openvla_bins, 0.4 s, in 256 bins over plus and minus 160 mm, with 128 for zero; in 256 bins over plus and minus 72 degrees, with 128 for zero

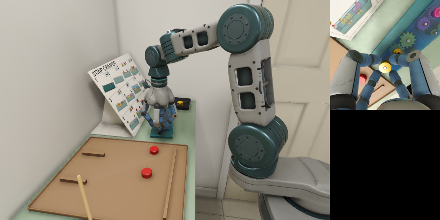R -21 54 738, 0 90 44, 99 6 -13, 34, tips 0 -27 156, 27 0 157, 0 27 157, -27 0 157. Base. Camera 1232, 0 -90 -44

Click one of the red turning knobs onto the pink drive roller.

127 110 117 128 123 126 76 128 123 129 132 128 129 128 132 129 123 128 129 128 128 128
